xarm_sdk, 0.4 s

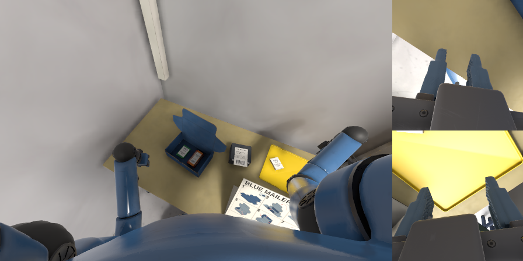R 341 -654 1032, -5 4 -100, 37 -93 -5, 70. L 411 225 1036, 18 -1 -98, -10 -100 0, 30. Base. Head -6 56. Camera 102 -7 1759, 56 -6 -83, -10 -99 0
right.set_servo_cartesian([340.5, -653.8, 1032.2, -177.0, 1.7, 21.6])
right.set_gripper_position(635)
left.set_servo_cartesian([411.5, 225.0, 1036.0, -179.8, -10.7, -5.6])
left.set_gripper_position(270)
base.move(0.0, 0.0, 0.0)
head.move(-6.0, 56.0)

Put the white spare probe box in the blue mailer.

right.set_servo_cartesian([384.9, -570.1, 958.7, -177.0, 20.7, 11.8])
left.set_servo_cartesian([411.0, 224.8, 1036.2, -179.8, -10.7, -5.6])
base.move(-0.2, 0.0, 0.0)
head.move(-5.9, 56.0)
